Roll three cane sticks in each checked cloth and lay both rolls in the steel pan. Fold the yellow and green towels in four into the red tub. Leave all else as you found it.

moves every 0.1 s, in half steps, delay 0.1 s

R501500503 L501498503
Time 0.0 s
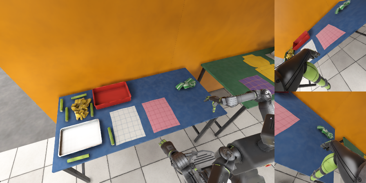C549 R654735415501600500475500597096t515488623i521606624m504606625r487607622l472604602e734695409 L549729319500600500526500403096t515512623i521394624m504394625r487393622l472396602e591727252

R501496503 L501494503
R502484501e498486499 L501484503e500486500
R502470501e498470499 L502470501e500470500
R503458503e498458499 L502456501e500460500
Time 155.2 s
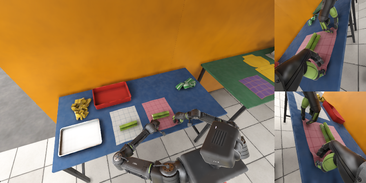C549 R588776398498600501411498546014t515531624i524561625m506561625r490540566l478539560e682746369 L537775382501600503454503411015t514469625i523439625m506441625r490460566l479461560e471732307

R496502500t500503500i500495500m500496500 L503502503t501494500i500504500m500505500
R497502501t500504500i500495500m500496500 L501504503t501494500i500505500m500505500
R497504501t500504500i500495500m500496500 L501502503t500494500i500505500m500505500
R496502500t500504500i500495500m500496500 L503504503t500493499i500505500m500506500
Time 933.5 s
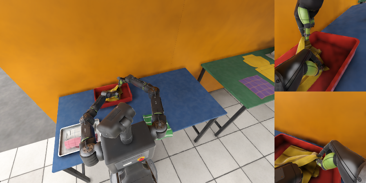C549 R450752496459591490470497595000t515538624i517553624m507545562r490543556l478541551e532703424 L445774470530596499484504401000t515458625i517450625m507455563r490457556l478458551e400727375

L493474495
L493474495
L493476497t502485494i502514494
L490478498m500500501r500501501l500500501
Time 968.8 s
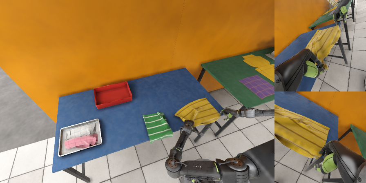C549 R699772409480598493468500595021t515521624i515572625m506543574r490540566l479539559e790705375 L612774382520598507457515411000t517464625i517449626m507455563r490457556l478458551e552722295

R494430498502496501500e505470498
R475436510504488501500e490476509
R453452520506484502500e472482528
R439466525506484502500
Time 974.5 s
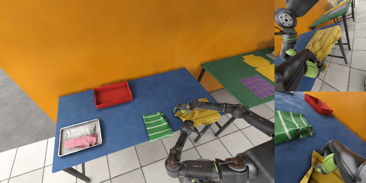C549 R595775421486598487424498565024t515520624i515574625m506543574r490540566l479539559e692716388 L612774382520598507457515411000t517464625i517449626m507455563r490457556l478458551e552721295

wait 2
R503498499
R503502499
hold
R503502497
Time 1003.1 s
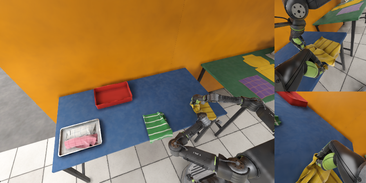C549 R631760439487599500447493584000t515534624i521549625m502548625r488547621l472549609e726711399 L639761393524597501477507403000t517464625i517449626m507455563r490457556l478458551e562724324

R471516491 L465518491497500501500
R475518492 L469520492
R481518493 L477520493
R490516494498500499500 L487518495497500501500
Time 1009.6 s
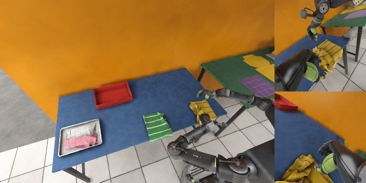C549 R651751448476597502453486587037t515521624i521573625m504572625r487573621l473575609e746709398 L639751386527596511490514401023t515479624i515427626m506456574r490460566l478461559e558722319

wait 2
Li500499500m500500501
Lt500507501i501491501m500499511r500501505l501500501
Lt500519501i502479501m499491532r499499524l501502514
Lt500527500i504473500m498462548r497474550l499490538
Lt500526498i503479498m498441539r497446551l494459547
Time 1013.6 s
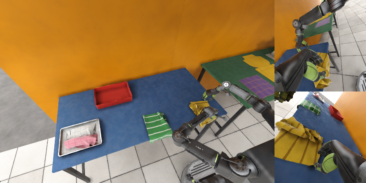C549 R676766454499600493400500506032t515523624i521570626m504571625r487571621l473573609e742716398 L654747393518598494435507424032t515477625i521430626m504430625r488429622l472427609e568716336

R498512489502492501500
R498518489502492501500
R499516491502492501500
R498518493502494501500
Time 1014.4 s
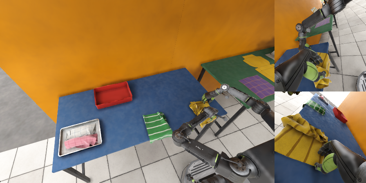C549 R676773452499600495400499498032t515523624i521570626m504571625r487571621l473573609e742719397 L654747393518598494435507424032t515477625i521430626m504430625r488429622l472427609e568716336

R501506498
R501502498
hold
hold
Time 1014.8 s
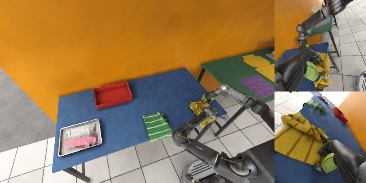C549 R675775452499600495400499498032t515523624i521570626m504571625r487571621l473573609e741720397 L654747393518598494435507424032t515477625i521430626m504430625r488429622l472427609e568716336

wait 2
R501498498
R501500498
R501502496
R501504496
R501504498
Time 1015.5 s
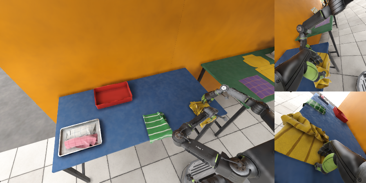C549 R676775452499600495400499498032t515523624i521570626m504571625r487571621l473573609e741720397 L654747393518598494435507424032t515477625i521430626m504430625r488429622l472427609e568716336

R499506497
R501506496500498500500
R501506496
hold
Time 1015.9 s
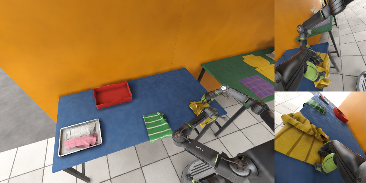C549 R676776452499600495400499497032t515523624i521570626m504571625r487571621l473573609e741721397 L654747393518598494435507424032t515477625i521430626m504430625r488429622l472427609e568716336

Rt500500501
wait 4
Rt500506500i500494500m500495500r500496500l500496500 L501498498
hold
Ri500494500m500495500r500496500l500495500
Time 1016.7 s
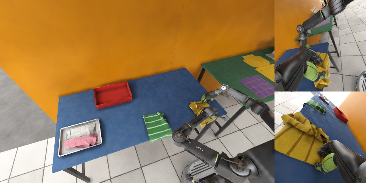C549 R676775452499600495400499497028t515525625i521568626m504569625r487569621l472571609e741721397 L654747392518598494435507424032t515477625i521430626m504430625r488429622l472427609e568716336

R499506497t500507500i500494500m500495500r500496500l500495500
R499504497i500494500m500495500r500496500l500495500
Rt500506500i500494500m500495500r500496500l500494500
Rt500507499i500494500m500495500r500496500l500494500
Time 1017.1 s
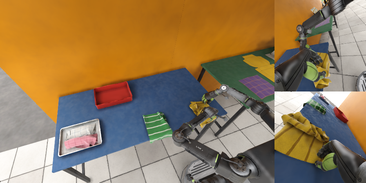C549 R676775452499600495400499497014t516531625i521559626m504562625r487563621l472564610e741720397 L654747392518598494435507424032t515477625i521430626m504430625r488429622l472427609e568716336

Rt499507499i500494500m500495500r500496500l500494500
Rt499507500i500493500m500495500r500496500l500494500
Rt500505500i500493499m500495500r500496500l500494500
R501506496t500505500i500493499m500495500r500496500l500494500
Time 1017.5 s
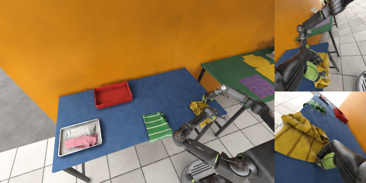C549 R675775452499600495400499497003t515537625i521554626m504557625r487559621l472557610e741721397 L654747392518598494435507424032t515477625i521430626m504430625r488429622l472427609e568716336

Rt500508499i500494498m500495500r500496500l500494500
R501506496t500503499m500495500r500495500l501494500
Ri499498499m500494499r500495500
Rt500506498i499498499m500498499r500493500
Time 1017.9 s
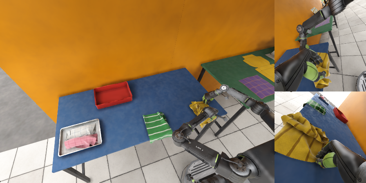C549 R675775452498600495400498497001t515536626i522551626m504552626r487553621l472550610e741721397 L654747392518598494435507424032t515477625i521430626m504430625r488429622l472427609e568716336

Rt501518494i499492497m500497498r500494500
R503506497t503529488i498486494m501494496
Rt504536483i498481492m501491495
hold
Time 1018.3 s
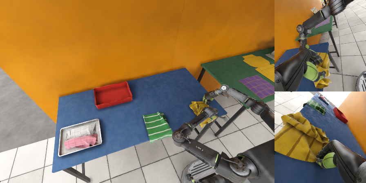C549 R675775452499600495400498497000t514538625i520552626m504553626r487548622l473549610e741721397 L654747392518598494435507424032t515477625i521430626m504430625r488429622l472427609e568716336

hold
hold
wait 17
R500496500
R499494502
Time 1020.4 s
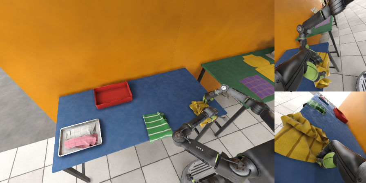C549 R675775452499600495400499497000t514538625i520551626m505553626r487547621l473549610e740720397 L654747392518598494435507424032t515477625i521430626m504430625r488429622l472427609e568716336

R498488506
R496482509500502500500
R494482515498504499500
R495490519496504500500
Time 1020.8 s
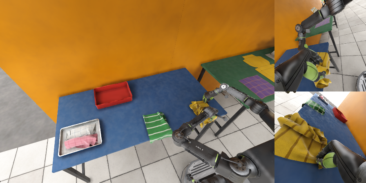C549 R675773455499600494400499499000t514538625i520551626m505553626r487547621l473549610e737719398 L654747392518598494435507424032t515477625i521430626m504430625r488429622l472427609e568716336

R493494523494504500500
R494496521494504498500
R496496516496504499500
R500496506
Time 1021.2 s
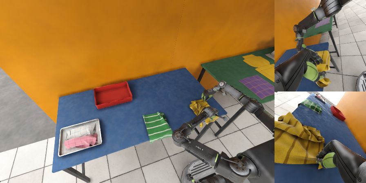C549 R673772460499599490400499502000t514538625i520551626m505553626r487547621l473549610e725716398 L654747393518598494435507424032t515477625i521430626m504430625r488429622l472427609e568716336

hold
hold
hold
R501498496
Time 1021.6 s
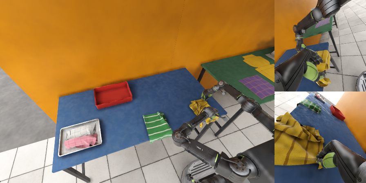C549 R673772461499599490400499502000t514538625i520551626m505553626r487547621l473549610e718714398 L654747392518598494435507424032t515477625i521430626m504430625r488429622l472427609e568716336

hold
hold
hold
hold
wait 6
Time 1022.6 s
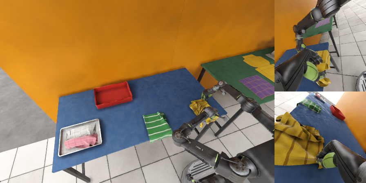C549 R673772461499599490400499502000t514538625i520551626m505553626r487547621l473549610e717713398 L654747393518598494435507424032t515477625i521430626m504430625r488429622l472427609e568716336

R502498494e513504499
R504498491e533510504 B501499501
R505498487500502500500e547514506 B503498502
R506496485e550514504 B505497503
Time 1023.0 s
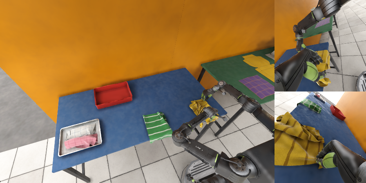C549 R673772460499599490400500502000t514538625i520551626m505553626r487547621l473549610e721714398 L654747393518598494435507424032t515477625i521430626m504430625r488429622l472427609e568716336

R508498484500502500500 B507496504
R509498482500502500500 B508495505
R508496480 B509494506
R509496476499504502500 B510493506
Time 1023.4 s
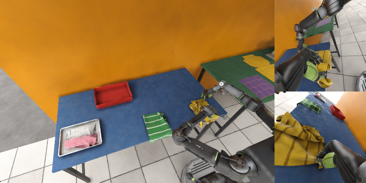C549 R673772460499599490400500502000t514538625i520551626m505553626r487547621l473549610e734718403 L654747397518598494436507423032t515477625i521430626m504430625r488429622l472427609e568716338

R511498472 B511493507
R513498471500504500500 B512493508
R512496470 B513492508
R510498469500502500500 B513491508
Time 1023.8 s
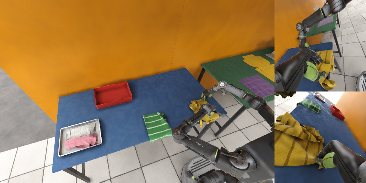C549 R673772460499599490400499503000t514538625i520551626m505553626r487547621l473549610e744719409 L653747402518598495438507422032t515477625i521430626m504430625r488429622l472427609e569716342

R512498470500504500500 B513491508
R512496468 B514492509
R512496468500504500500 B514492508
R510498469 B513492508
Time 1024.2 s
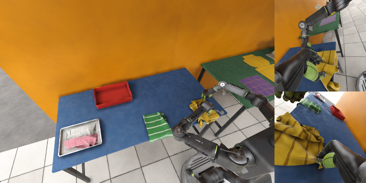C549 R673772460499600490400499503000t514538625i520551626m505553626r487547621l473549610e751720416 L652747408518598495440507420032t515477625i521430626m504430625r488429622l472427609e569716346

R512498470500502500500 B512492508
R511498472499502502500 B512492508
R510498474498504499500 B511493507
R509498478 B510494506
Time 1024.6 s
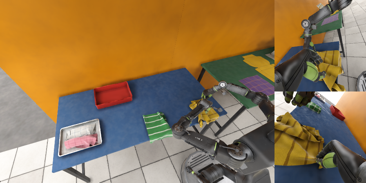C549 R674772460499599489400499503000t514538625i520551626m505553626r487547621l473549610e757721422 L651747413519598496442507419032t515477625i521430626m504430625r488429622l472427609e570716349

R506498479500502500500 B508494505
R505496481e517494496 B507495504
R504496484 B506496504
R502496490 B504498503
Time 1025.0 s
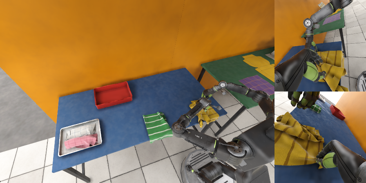C549 R674772460499599490400499502000t514538625i520551626m505553626r487547621l473549610e759720426 L650747416519598496443507418032t515477625i521430626m504430625r488429622l472427609e570716351

R501498492500502500500 B502499502
hold
hold
hold
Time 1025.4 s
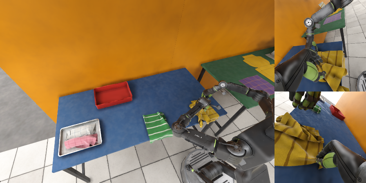C549 R673772460499599489400499503000t514538625i520551626m505553626r487547621l473549610e760720426 L650747417519598496443507418032t515477625i521430626m504430625r488429622l472427609e570716351

hold
hold
R500498500 L510500497500504500500t500507500i500493500m500493500r500493500l500492500
R499498502 L520500497502508501500
R499498504 L533504498501512503500
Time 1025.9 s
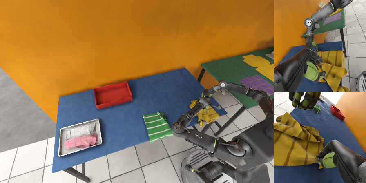C549 R673772460499599489400499503000t514538625i520551626m505553626r487547621l473549610e760720426 L650747417519598496443507418034t515478625i521429626m504428625r487428622l472426609e570716352

R498498506500498500500 L539506498501514503500t500503500
R498498506 L544508498504516501500i500499500m500499500
R498498506 L544510498504518501500
R498498506 L542512497501518503500
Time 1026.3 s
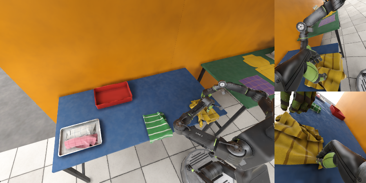C549 R673772462499599489400499502000t514538625i520551626m505553626r487547621l473549610e758720427 L659749417517598495434507425046t515484625i521423626m504423625r487422622l472420609e574717357

R497500507 L542514497501518503500
R497500507500498500500 L541516499504518501500
R498500506 L539518498504518501500
R498498506 L538520496503518503500
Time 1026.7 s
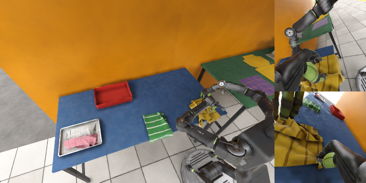C549 R673773464499599489400499501000t514538625i520551626m505553626r487547621l473549610e756720427 L669753417514599495423507436047t515484625i521422626m504422625r487422622l472420609e582720365

R498498506501498498500 L538520496503518503500
R498498506 L537522497503518503500
R495500507 L534526496501518503500
R495500507 L531528497501516503500
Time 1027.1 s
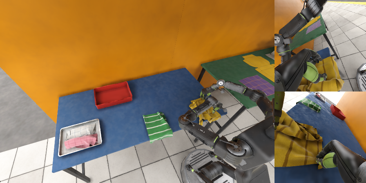C549 R672773466500599489400500500000t514538625i520551626m505553626r487547621l473549610e754721428 L677758417510599494415506448047t515484625i521422626m504422625r487422622l472420609e589722369

R498498506 L529528496503516503500
R499498504 L525526497503514503500
R499498504500498500500 L520524497503512503500
L516518498501510503500
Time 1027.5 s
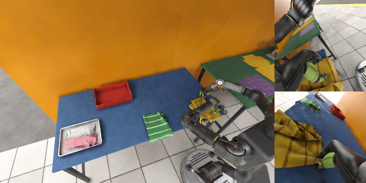C549 R672773467500599489400500500000t514538625i520551626m505553626r487547621l473549610e753721428 L683764417507600494410504457047t515484625i521422626m504422625r487422622l472420609e593724372

R497498501 L510512497502506501500
hold
hold
L499498497500500500500
